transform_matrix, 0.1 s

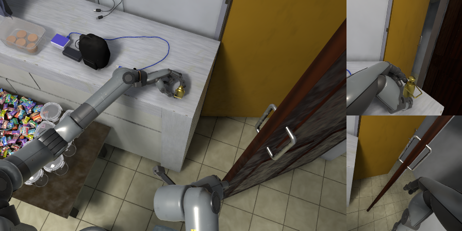R 574 12 1043, 0 0 -100, 100 0 0, 96, tips 17 -13 122, 29 106 124, 6 107 125, -13 40 67. L 714 437 847, 48 -67 -57, -88 -41 -25, 37, tips 17 -21 123, 26 -75 125, 6 -75 124, -13 -40 67. Camera 393 -96 1904, 22 37 -90, 90 -43 4
right matrix: -0.001 1.000 -0.001 0.574 1.000 0.001 0.000 0.012 0.000 -0.001 -1.000 1.043; gripper: 0.096; thumb: 0.017 -0.013 0.122; index: 0.029 0.106 0.124; middle: 0.006 0.107 0.125; ring: -0.013 0.040 0.067
left matrix: 0.069 -0.877 0.476 0.714 -0.618 -0.412 -0.670 0.437 0.783 -0.248 -0.570 0.847; gripper: 0.037; thumb: 0.017 -0.021 0.123; index: 0.026 -0.075 0.125; middle: 0.006 -0.075 0.124; ring: -0.013 -0.040 0.067

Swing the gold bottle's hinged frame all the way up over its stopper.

right matrix: -0.001 1.000 0.000 0.574 1.000 0.001 0.000 0.012 0.000 0.000 -1.000 1.043
left matrix: 0.069 -0.876 0.477 0.718 -0.618 -0.413 -0.669 0.431 0.783 -0.249 -0.570 0.841; gripper: 0.036; thumb: 0.017 -0.020 0.124; index: 0.026 -0.074 0.125; middle: 0.006 -0.075 0.125
